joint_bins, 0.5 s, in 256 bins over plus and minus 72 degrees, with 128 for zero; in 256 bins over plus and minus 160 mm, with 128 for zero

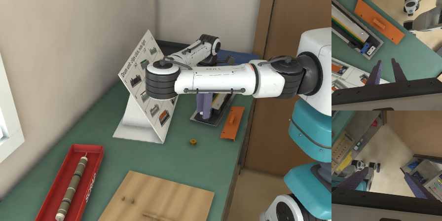R joints -2 114 35 121 -52 103 -136, 290 -331 321, 0 0 -100, 0 -100 0, 128. L joints 97 83 -100 131 89 -87 -34, 325 334 96, 1 -1 -100, -99 -14 -1, 34. Torso joints 361. Base. Camera -620 752 782, 80 -24 -55, -28 -96 1

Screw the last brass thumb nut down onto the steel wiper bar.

128 128 128 128 128 128 128 255 116 154 122 134 114 139 161 68 128 128 128 128
